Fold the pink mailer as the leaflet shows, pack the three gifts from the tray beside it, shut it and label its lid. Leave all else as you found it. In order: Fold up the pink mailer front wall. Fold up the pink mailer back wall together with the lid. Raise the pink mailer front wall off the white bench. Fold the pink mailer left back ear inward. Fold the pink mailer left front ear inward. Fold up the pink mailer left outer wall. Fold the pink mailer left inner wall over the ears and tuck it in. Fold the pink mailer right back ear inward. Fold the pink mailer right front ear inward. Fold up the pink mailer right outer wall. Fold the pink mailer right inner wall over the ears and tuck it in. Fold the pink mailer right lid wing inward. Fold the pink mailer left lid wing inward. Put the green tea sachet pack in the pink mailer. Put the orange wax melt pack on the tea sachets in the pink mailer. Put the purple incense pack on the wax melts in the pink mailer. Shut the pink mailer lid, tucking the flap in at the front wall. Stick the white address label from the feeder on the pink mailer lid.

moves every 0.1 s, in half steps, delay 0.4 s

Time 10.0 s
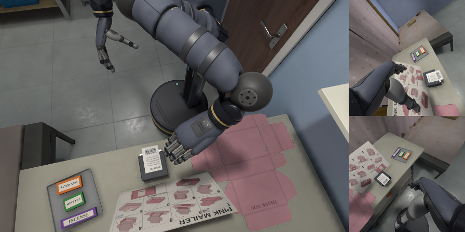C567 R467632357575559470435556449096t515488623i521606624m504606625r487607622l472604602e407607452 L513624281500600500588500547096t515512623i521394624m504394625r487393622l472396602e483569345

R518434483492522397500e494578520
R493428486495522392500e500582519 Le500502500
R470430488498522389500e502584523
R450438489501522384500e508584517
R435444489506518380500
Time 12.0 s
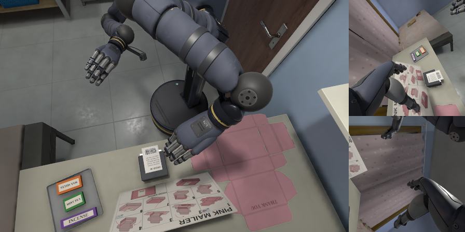C567 R441648339452556433503425434096t515488623i521606624m504606625r487607622l472604602e429679449 L514624281500600500588500547096t515512623i521394624m504394625r487393622l472396602e483569345

R454602580529536462500e550542537
R465592580528532468500e548536533
R475584576526528471500e543530533
R485576571525526473500e539524528
R491566566522522476500e534520524
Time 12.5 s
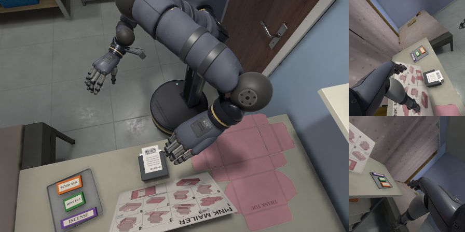C567 R431680359472590466448456427096t515488623i521606624m504606625r487607622l472604602e443693457 L513624282500600500588500547096t515512623i521394624m504394625r487393622l472396602e483569345

R496554557519518481500e529516521
R499544547516514486500e524512518
R501532536512510489500e518508512
R503522525510506492500e513506509
R500510514505504496500
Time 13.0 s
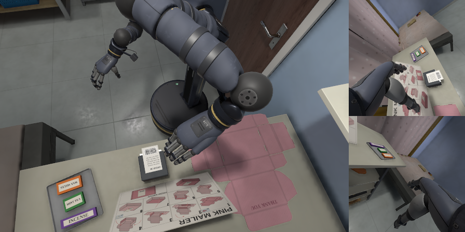C567 R428697376487598487428482433096t515488623i521606624m504606625r487607622l472604602e453699466 L513624281500600500588500547096t515512623i521394624m504394625r487393622l472396602e483569345

R501504506
hold
hold
hold
hold
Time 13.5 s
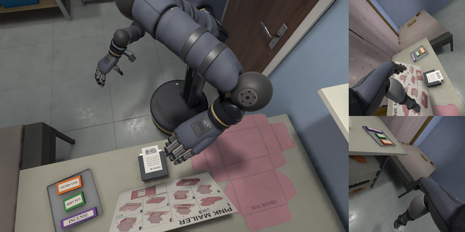C567 R429702383493600494423491437096t515488623i521606624m504606625r487607622l472604602e457701468 L513624281500600500588500547096t515512623i521394624m504394625r487393622l472396602e483569345

L503502499499500497500
L506508499497502493500
L509514497496502488500
L515520495494502484500
L520524494492504478500
L528528494491506473500
L533530493490508467500
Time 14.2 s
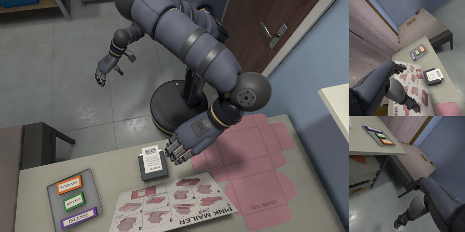C567 R429702383493600494423491437096t515488623i521606624m504606625r487607622l472604602e457701468 L515625281505600498589496546096t515512623i521394624m504394625r487393622l472396602e482570345

L538532493491510463500
L544532495490512456500
L551532495491516451500
L557528496491518447500
L562520500493520441500
